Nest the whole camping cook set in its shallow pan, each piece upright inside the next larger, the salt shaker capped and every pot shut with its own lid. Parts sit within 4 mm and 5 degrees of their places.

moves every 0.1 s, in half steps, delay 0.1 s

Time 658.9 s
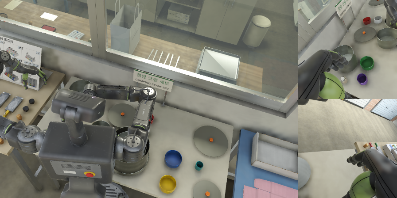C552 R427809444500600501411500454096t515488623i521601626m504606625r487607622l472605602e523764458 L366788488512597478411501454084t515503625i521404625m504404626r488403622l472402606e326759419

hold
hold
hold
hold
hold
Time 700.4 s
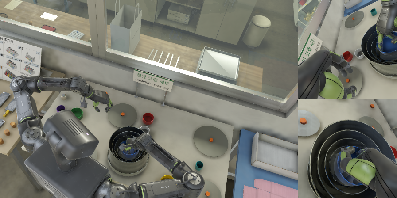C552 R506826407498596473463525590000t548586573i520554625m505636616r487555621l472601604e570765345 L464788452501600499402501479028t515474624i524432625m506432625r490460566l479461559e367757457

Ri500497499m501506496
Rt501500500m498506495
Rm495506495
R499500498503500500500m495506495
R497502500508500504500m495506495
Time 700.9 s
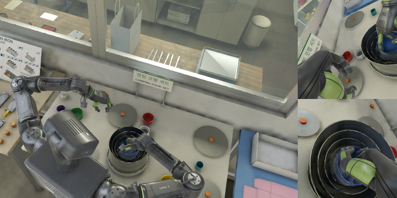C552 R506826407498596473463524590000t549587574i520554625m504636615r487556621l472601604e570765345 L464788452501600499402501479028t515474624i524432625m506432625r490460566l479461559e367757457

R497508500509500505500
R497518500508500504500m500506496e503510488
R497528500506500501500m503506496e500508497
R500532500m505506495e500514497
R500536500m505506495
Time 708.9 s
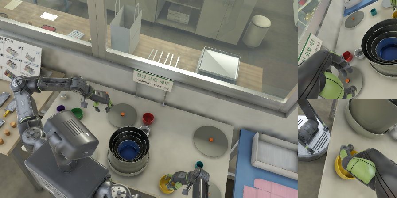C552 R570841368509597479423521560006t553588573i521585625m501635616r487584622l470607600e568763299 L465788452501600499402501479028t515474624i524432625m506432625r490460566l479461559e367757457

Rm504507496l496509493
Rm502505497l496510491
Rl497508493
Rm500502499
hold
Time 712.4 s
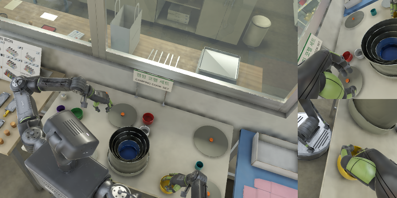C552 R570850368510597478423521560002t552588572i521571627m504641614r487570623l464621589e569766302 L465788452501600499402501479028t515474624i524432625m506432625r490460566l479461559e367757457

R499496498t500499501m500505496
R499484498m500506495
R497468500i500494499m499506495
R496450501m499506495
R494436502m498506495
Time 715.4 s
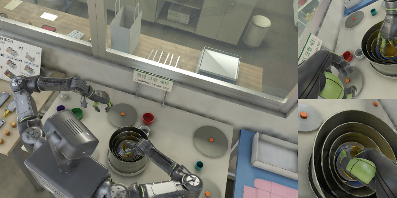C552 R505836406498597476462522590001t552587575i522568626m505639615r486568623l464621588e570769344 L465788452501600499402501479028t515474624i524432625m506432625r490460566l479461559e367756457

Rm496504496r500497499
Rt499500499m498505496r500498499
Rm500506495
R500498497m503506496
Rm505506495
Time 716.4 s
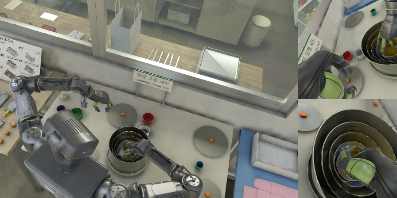C552 R506836406498597476462522590001t551587574i522568626m507638615r486568622l464620589e570769344 L464788452501600499402501479028t515474624i524432625m506432625r490460566l479461559e367756457

R499498498506500495500
R498500497509500493500i500496499m495506495
R498500497508500491500m497506495e499496506
R496502498508500491500m499506495r500498500
R497506500508500491500m503506495
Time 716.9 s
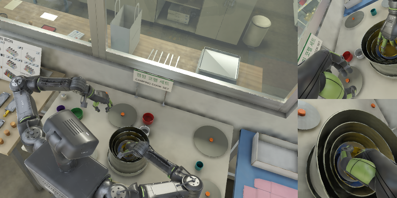C552 R506836407504598482463518591001t551588574i522569626m501638615r486567622l465619590e570769344 L465788452501600499402501479028t515474624i524432625m506432625r490460566l479461559e367757457

R499510498505500494500t501500501m505506496
R498512497503500498500m505506495
R495510496m504506496
R492504496m501506496
R494504495498500501500m498506495r500497499
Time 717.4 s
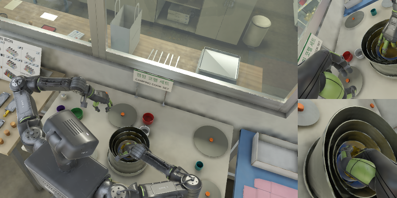C552 R505839407507599485464516592000t552588575i522568626m507638615r486568623l465619590e569772345 L465788452501600499402501479028t515474624i524432625m506432625r490460566l479461559e367757457

R498508497495500506500i500497500m495505496
R503510500495500509500m495505496
R507508502495500509500m495506495
R506508501493500508500i500496499m497506495
R506508501493500508500m500506495
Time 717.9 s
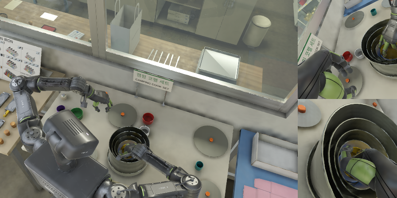C552 R505841407501598481463518591001t552588575i522569626m502638615r486567622l465619590e569772344 L465788452501600499402501479028t515474624i524432625m506432625r490460566l479461559e367757457

R504510499495500506500m503506495r500499500
R505516496m505506495
R505514496m505506495
R503506498500500500500t500499500r500498499
R500500497m501506495r500497499
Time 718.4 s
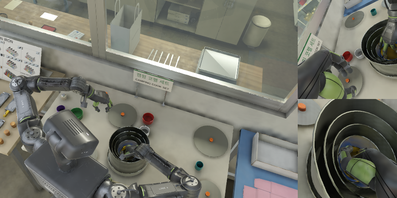C552 R506845407498597477462520590000t552588575i522568626m507638615r486568622l465619590e569774344 L465788452501600499402501479028t515474624i524432625m506432625r490460566l479461559e367757457

Rm498506496
Rt499500499m495506495
Rm495506495
Rm495506495
Rt502502498i500498499m497512489r500499500
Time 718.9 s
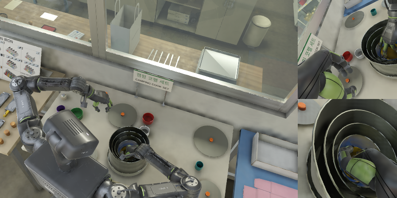C552 R506845407498597477462520590001t551587575i522568626m503638615r486567622l465619590e569774344 L464788452501600499402501479028t515474624i524432625m506432625r490460566l479461559e367757457

R500502497i500498500m499515487
R499504496i500496500m503515486
R499504496i500494499m505515485
R499502498m507515485
R499502498m506514486
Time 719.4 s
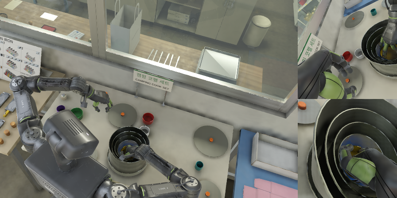C552 R506846406497597477462520590003t553589573i522572627m505642612r486571623l465619590e569774343 L465788452501600499402501479028t515474624i524432625m506432625r490460566l479461559e367757457

Rm504513487r500494499
Rm500514486
Rm496514486
Ri499501499m495503497r500503500
R500500497498500501500i500513499m495488507r500509500
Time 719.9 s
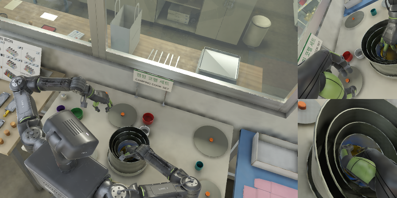C552 R506846406498597477462520590003t553589573i522572626m505642612r486571623l465619590e569774344 L464788452501600499402501479028t515474624i524432625m506432625r490460566l479461559e367757457

Ri500515500m496482511r500514500
Ri500517499m499482510r500510499
Ri500504500m502493504r501501499
Ri500497500m503501499r501496499
Ri500494500m502504498r501496500
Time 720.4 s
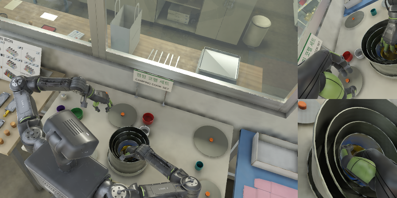C552 R506846406497597477462521590003t553589573i521589625m502624622r486584622l465619590e569774344 L465788452501600499402501479028t515474624i524432625m506432625r490460566l479461559e367757457

Rr501498500
Rm500502499
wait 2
Lt514490501i497485500m498488500r500502505l501501505
Lt517473493i497481501m498484502r499498510l500498508
Rt499499500 Lt515462481i497481500m499481502r498498510l499499508
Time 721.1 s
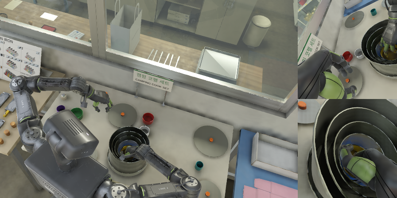C552 R506846406497597477462521590002t553589573i521583625m504628620r487580622l465619590e569774344 L465788452501600499402501479030t523469625i523424625m505425626r490461569l479462562e367757457

Rt500499500 Lt509462476i499487500m500481501r498497510l498498509
Lt504468471m500481500r499495510l498497508
Lt501480478i500497500m500481498r500495510l499496508
Lt500489486m500481497r500493510l500495508
Lm500481495r500492509l500494508
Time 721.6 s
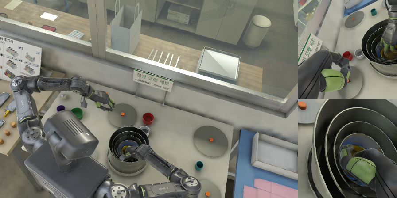C552 R506846406497597477462521590003t553588573i521583625m504628620r487580622l465619590e569774344 L465788452501600499402501479003t535419590i521407626m504395627r488454586l477457576e367757457

Lm500481494r500491509l499493508
Lt503500499m500482492r500490508l498493507
Lt510499495m500486493r500490508l499492507
Lt513498493m500490495r500489507l503491506
Lt511497491m500493497r500489506l503489506
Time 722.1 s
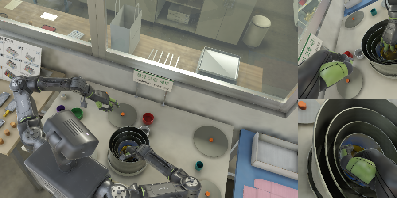C552 R506846406497597477462521590003t553588573i521583625m504628620r487580622l465619590e569774344 L465788452501600499402501479014t542416584i521407626m504367617r488440600l472447588e367757457

Lt508497491m500495498r500492505l503488505
L500498497t505497493r500494505l502488504
Lr500496504l501487503
L500498497r500496504l500487502
Lr500496504l499487501
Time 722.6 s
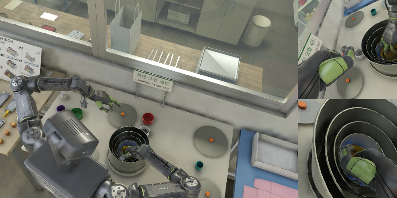C552 R506846406497597477462521590003t553588573i521583625m504628620r487580622l465619590e569774344 L465788452501600499402501479013t553412573i521407626m504360614r488428608l473428596e367757457

Lr500496504l498488500
Lr500496504l499491500
R499488498 L491502502500502500500r500496503l499493501
R499468498 L474512512498504501500r500496503l499495501
R503440500500498500500 L453526524495508504500r499495503l499495501
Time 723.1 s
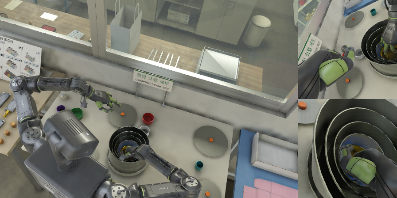C552 R506845406497597477462521590003t553588573i521583625m504628620r487580622l465619590e569773343 L463789453501600499402501480013t553412573i521407626m504360614r488421615l471411597e365757455

R505418504501498502500e509452493 L433538534495510506500r499495503l499495501
R516406511502496503500 L422544543495512506500r500495503l499495501
R529404518502494503500 L419548545495514506500r500495502l499495500
R546410527503490508500 L419552545496514508500t499500499r500495502l499495500
R557418534505488509500 L419552545496512508500r500495502l499495500
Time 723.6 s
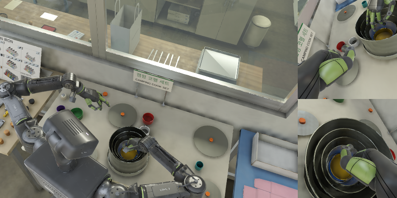C552 R511822410496598479458518589003t553588573i521583625m504628620r487580622l465619590e572761339 L444801464494600495401494490013t553411573i521407626m504360614r488413619l470403599e350760445

R566428540506486511500 L420552544496512508500t500501500r500495502l499495500
R573436542506484511500 L420554544496512508500r500496501l499495499
R577444544504484512500 L422556543496512508500t501500501l499495499
R578452548504482512500 L422558543496514508500l499495498
R578460548505482514500e493498541 L425560543499512508500l499495498
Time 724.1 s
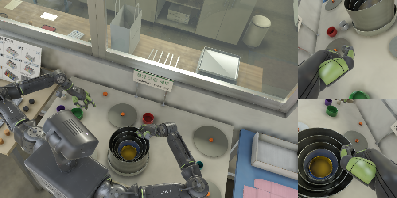C552 R530804422488598482445509583003t553588573i521583625m504628620r487580622l465619590e571759341 L421816476486599491401486502014t553412573i521407626m504360614r488406621l468394598e344761440

R578466548505482514500 L426564542499512508500l498495498
R569472540505484509500 L433568537498512507500
R552482528503488508500 L440572531499510506500l499496498
R532490515 L458568520501506504500l499496498e513510513
R514496505501498502500 L482554509l499496498
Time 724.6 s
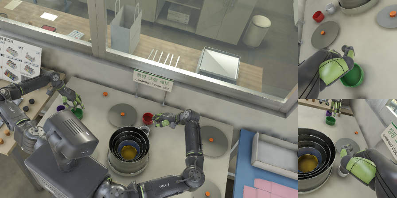C552 R547797433481597483433500574003t553588573i521583625m504628620r487580622l465619590e568759351 L402835486479597491403480512013t553412573i521407626m504360614r488406621l466387594e346764441

L496532501l499496498
L499514496l499496497
hold
hold
hold
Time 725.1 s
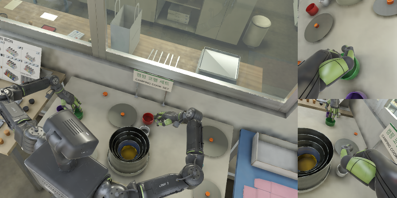C552 R548797434481597484433499574003t553588573i521583625m504628620r487580622l465619590e568759352 L401842487478597491403479513013t553412573i521407626m504360614r488406621l465381590e347765442

hold
hold
L502494499
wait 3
L492504496500500503500l499498498
L486510495501500504500
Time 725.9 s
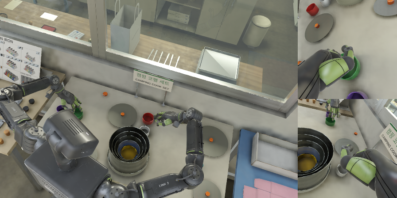C552 R548797434481597484433499574003t553588573i521583625m504628620r487580622l465619590e568759352 L400842487478597491403479513013t553412573i521407626m504360614r488406621l465380590e347765442

L488516497
L495518496
L499522496
L500524497
L500520497
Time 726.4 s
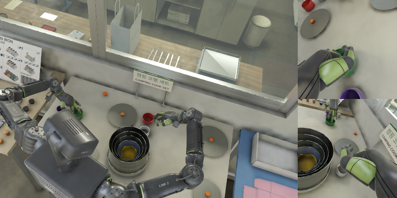C552 R548797434481597484433499574003t553588573i521583625m504628620r487580622l465619590e568759352 L398848487476597492403478513013t553412573i521407626m504360614r488406621l464379588e347767442

L500514497
L503508498t499500500
L508500497
hold
L503496498
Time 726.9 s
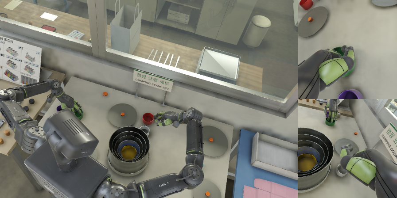C552 R548797434481597484433499574003t553588573i521583625m504628620r487580622l465619590e568759352 L399851487476597492403478513013t553412573i521407626m504360614r488406621l464379588e348768443

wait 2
Li501508501r499508500
Lr498508500
Lt501500500i501508501r499508500
Li500508500r500507500
Li500508500r500506500
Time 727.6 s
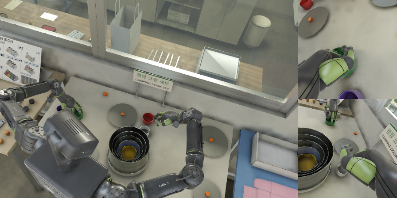C552 R548797434481597484433499574003t553588573i521583625m504628620r487580622l465619590e568759352 L399851487476597492403478513008t553412573i522417627m504360614r486416621l464379588e348768443

Li500508500r500506500
Li500508499r500505500
Li500508499m499499498r501505501
Li500508499m499497497r501504501
Li500508499r501504501
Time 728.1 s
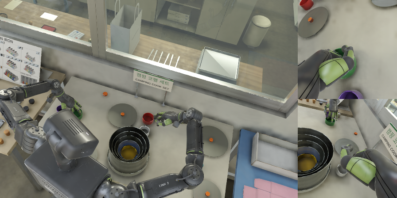C552 R548797434481597484433499574003t553588573i521583625m504628620r487580622l465619590e568759352 L399850487477597492403478513002t553412573i522424626m504364616r487423622l464379588e348768443

Li499508499m498493495r500506500
hold
Li500507499r500504500
hold
Lm500492495r500503500
L500500497i500506499r500502499
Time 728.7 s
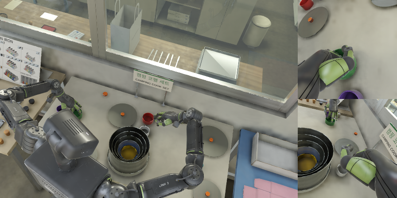C552 R548797434481597484433499574003t553588573i521583625m504628620r487580622l465619590e568759352 L399850487477597492403478513001t553412573i521426626m503365617r487425623l464379588e348768443

Lm501492495
hold
Lm501493495
hold
L500496497t499500500i500505499m499493495
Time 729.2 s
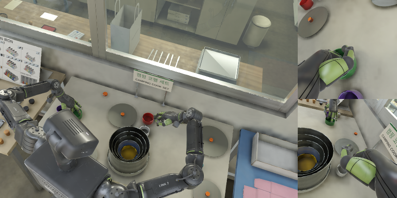C552 R548797434481597484433499574003t553588573i521583625m504628620r487580622l465619590e568759352 L399851487477597492403478513001t553412573i521426626m505365617r487425622l464379588e348768443

Lm498493495
Lt499501500m497495496
L500488497r500502500
L500474497m497495496
L505454494t499500500m499495496
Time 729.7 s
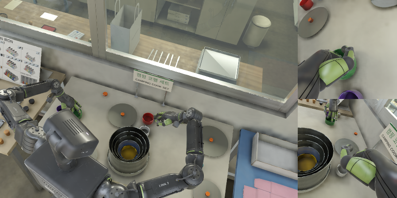C552 R548797434481597483433499574003t553588573i521583625m504628620r487580622l465619590e568759352 L399849487476597492403478513002t552413573i521426626m503366618r487425623l464379588e347767442

L513438487500498500500
L529428472501496502500m501495496
L547422459501492502500m502495496
L561422448500490500500i500504499m503495496r499500500
L564430443500488500500i500503500
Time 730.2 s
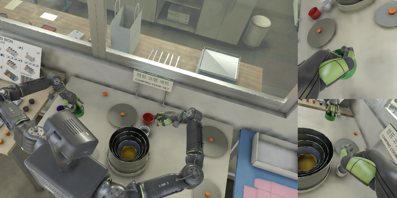C552 R548797434481597484433499574003t553588573i521583625m504628620r487580622l465619590e568759352 L409830479477597491403477507001t551412573i521427626m505366617r487425623l464379588e344762439

L570436440500488500500r500501500
L573440438500488500500t501500501m498495497
L575446434498488501500m496495497r500502500
L575450434498486501500i500504499m496495496e526496528
L578454434499486498500m496495496e536494533
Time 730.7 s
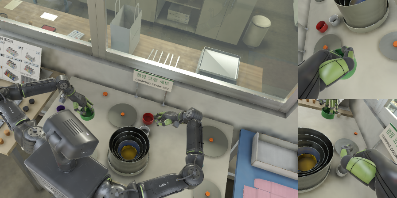C552 R548797434481597483433499574003t553588573i521583625m504628620r487580622l465619590e568759352 L429815462477597489403477496001t552412574i521426626m503366617r487425623l464379588e347761443

L578458434500486500500
L579462432500486500500m499495497
L580464430500486500500m502495497
L581470432500486500500m504495497
L583474431500486500500m504495497
